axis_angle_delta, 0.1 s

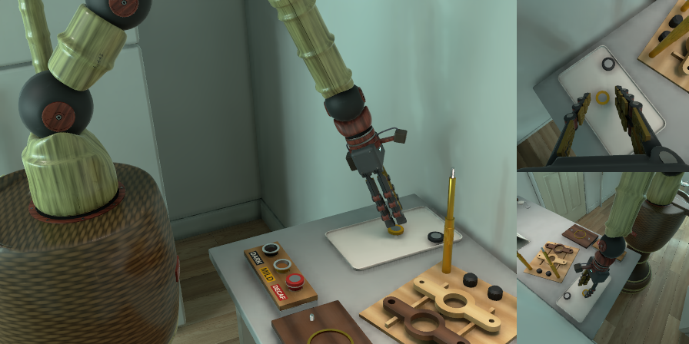R 682 128 825, 37 -12 -92, -30 -95 0, 52. Camera 366 -1098 1584, 2 89 -46, 100 -6 -8

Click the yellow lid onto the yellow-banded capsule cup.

position: 0.0 -0.1 -0.6; gripper: 4.9
